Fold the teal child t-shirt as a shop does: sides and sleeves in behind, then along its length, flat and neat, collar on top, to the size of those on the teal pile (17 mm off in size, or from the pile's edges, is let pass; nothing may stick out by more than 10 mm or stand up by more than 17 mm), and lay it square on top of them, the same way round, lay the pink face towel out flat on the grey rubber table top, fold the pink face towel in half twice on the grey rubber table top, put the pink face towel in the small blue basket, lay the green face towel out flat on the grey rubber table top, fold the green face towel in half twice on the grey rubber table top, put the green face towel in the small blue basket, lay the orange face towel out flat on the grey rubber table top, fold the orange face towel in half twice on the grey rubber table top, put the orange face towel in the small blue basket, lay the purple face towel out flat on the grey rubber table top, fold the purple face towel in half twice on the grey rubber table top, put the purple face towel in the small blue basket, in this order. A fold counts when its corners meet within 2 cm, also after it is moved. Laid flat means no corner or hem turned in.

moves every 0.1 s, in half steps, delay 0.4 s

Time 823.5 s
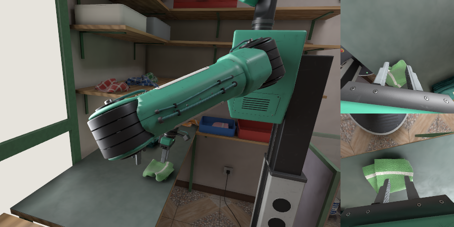C517 R504624461486599493472489405034e550572550 L472611439503598521449483584039e483534339

R513502513491500505500 L506510524488530497500
R514502515491500505500e522494528 L507510525488530497500
R514502515491500505500 L508512527489530496500
R515502513491500505500 L509512531486530495500e484500568
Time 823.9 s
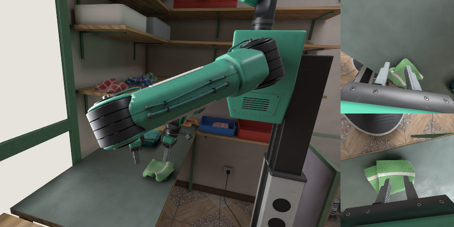C517 R506624463483598487472483406031e555572555 L472614444510599511470493595036e478535349

R517504515488500504500 L514510537483526498500e484498584
R516506518485500507500 L517508545478524502500
R519506521483500508500 L527510558477522503500
R521508524482500506497 L534510570475522504497
